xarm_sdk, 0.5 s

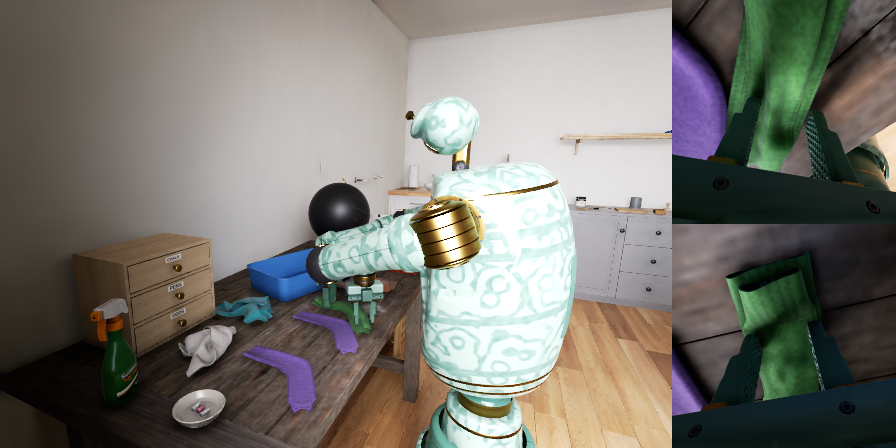R 529 -224 17, -1 -1 -100, -1 -100 1, 40. L 367 -139 18, -1 -1 -100, -83 -55 1, 40. Base. Camera -12 884 539, 41 -89 -19, -91 -42 0
right.set_servo_cartesian([528.5, -224.2, 16.7, 179.3, 0.5, -0.9])
right.set_gripper_position(310)
left.set_servo_cartesian([366.9, -138.6, 17.9, 179.3, -0.4, -56.4])
left.set_gripper_position(308)
base.move(0.0, 0.0, 0.0)

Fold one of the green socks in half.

right.set_servo_cartesian([528.9, -223.7, 52.1, 179.2, 0.4, -0.9])
right.set_gripper_position(311)
left.set_servo_cartesian([367.0, -137.5, 54.8, 179.3, -0.4, -56.5])
